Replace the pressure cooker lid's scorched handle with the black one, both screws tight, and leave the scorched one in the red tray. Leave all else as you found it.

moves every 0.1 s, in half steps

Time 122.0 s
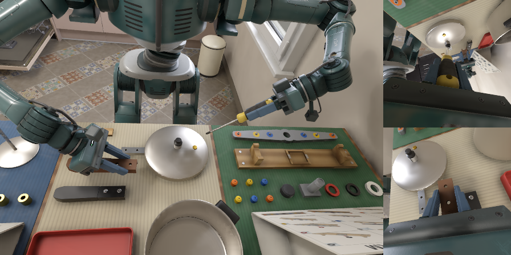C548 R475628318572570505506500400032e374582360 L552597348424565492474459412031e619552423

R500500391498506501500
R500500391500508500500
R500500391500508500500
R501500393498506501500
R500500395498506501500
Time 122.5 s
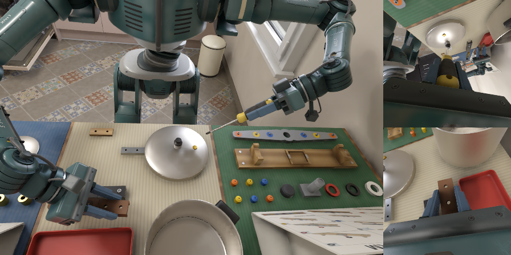C548 R476629293572569501501500400032e387584349 L552597348424565492474459412031e619552423

R499504398499506503500
R499510409
R500516421498504501500 L500500500501500502500
R498518446
R498510475
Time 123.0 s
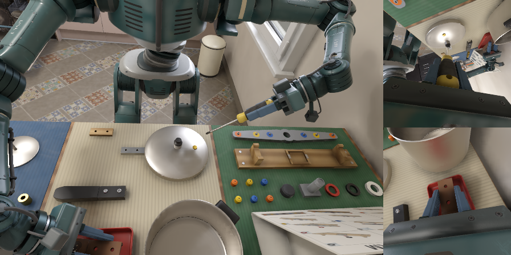C548 R476632271572570499498500400032e405583340 L552597348424564493475459412031e619552423

hold
hold
R500500500501500502500
hold
hold
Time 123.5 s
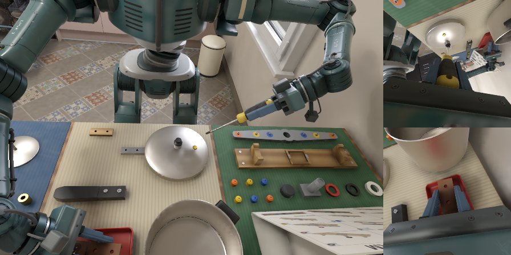C548 R476632270571570499498500400032e406583339 L552597348424564493474459412031e619552423

R498518501
R498536501
R500542500
R502534499
R500520500
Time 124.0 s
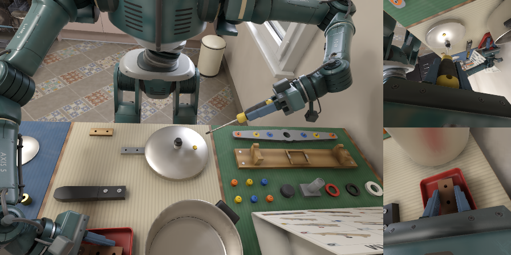C548 R476640270571570499498500400032e409585340 L552597348424564493474459412031e619552423

hold
hold
R500500500500500500512
hold
hold
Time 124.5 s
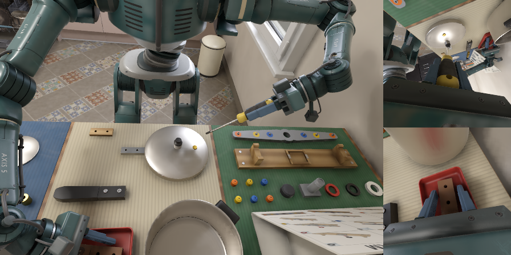C548 R475640270571570498498500400044e410586340 L552597348424564492474459412031e619552423

hold
R500496500
R500472500
R499448503
R491442510500498500500
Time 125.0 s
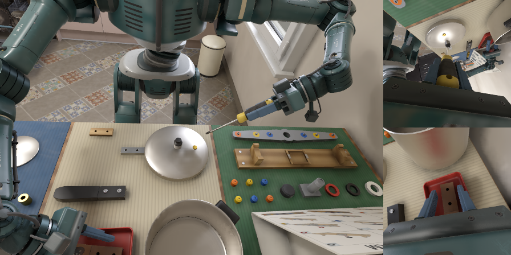C548 R475634270571570498498500400044e407584340 L552597348424564493474459412031e619552423

R484452524501498497500
R471470543500496496500
R459486561500492496500e420500537
R451498574500490496500
R449500577501490493500
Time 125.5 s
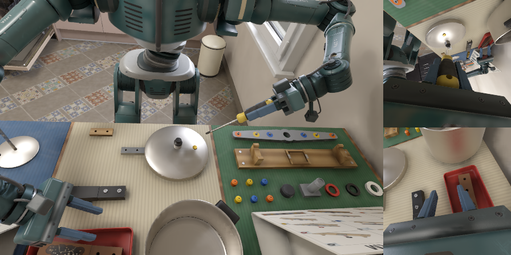C548 R466628285573568502504499400044e390583347 L552597348424564493474459412031e619552423

R448502580501492493500
R447500578501492493500
R448502580501490493500
R451502574502490495500
R471502548
